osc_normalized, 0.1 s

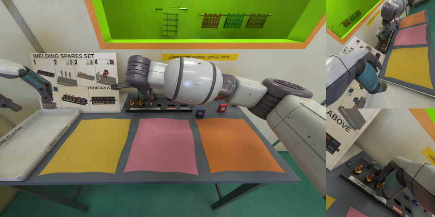R 750 78 52, 11 -12 -99, 99 6 10, 25, tips 21 34 153, 30 79 154, 6 79 154. L 567 447 182, 0 0 -100, -66 75 0, 50, tips 21 -23 153, 30 -93 155, 5 -93 154. Base. Head 0 40. Camera 274 0 400, 77 0 -64, 0 -100 0

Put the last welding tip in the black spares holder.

[0.000, 0.000, 0.000, 0.000, 0.000, 0.000, 0.63, 0.000, 0.000, 0.000, 0.000, 0.000, 0.000, 0.000, 0.000, 0.000, 0.000, 0.000, 0.000, 0.000, 0.000, 0.000, 0.16, 0.000, 0.000, 0.000, 0.000, 0.000, 0.000, 0.000, 0.000, 0.000, 0.000, 0.000, 0.000, 0.000, 0.000]
